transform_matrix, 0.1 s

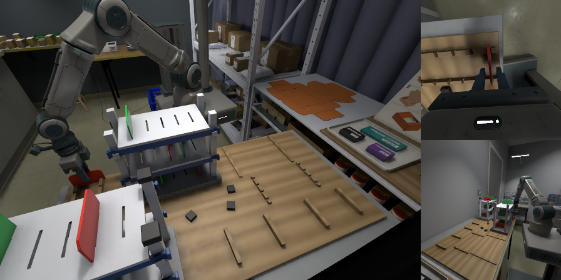R 259 -486 882, 0 1 -100, -99 10 0, 24. Base. Camera 881 -273 1420, -70 33 -63, 44 90 -1
matrix: -0.104 -0.995 0.003 0.259 -0.995 0.104 0.011 -0.486 -0.011 -0.001 -1.000 0.882; gripper: 0.024
base: 0.000 0.000 0.000

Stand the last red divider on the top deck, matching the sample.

matrix: -0.104 -0.995 0.004 0.259 -0.995 0.104 0.008 -0.486 -0.009 -0.003 -1.000 0.875
